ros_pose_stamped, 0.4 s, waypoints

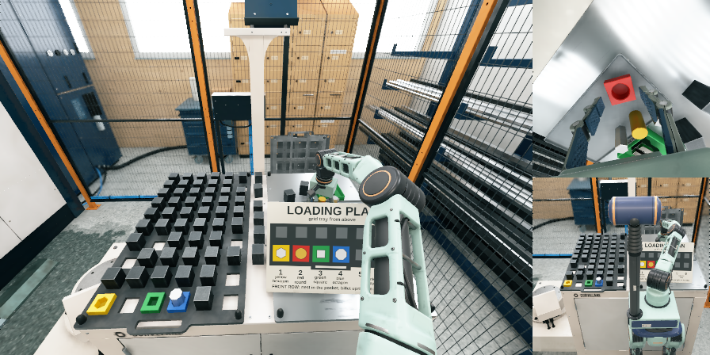R 713 -142 70, 12 -7 -99, 55 84 0, 72. Base. Camera 9 131 706, 84 -4 -54, -5 -100 0
pose: {position: {x: 0.7133, y: -0.1419, z: 0.0696}, orientation: {x: 0.284, y: 0.956, z: -0.017, w: 0.066}}
gripper: {position: 0.0722}
base: {forward: 0.0000, left: 0.0000, turn_left: 0.000}

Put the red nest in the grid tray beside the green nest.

pose: {position: {x: 0.7129, y: -0.1412, z: 0.0407}, orientation: {x: 0.284, y: 0.956, z: -0.017, w: 0.066}}
base: {forward: 0.0000, left: -0.0002, turn_left: 0.000}
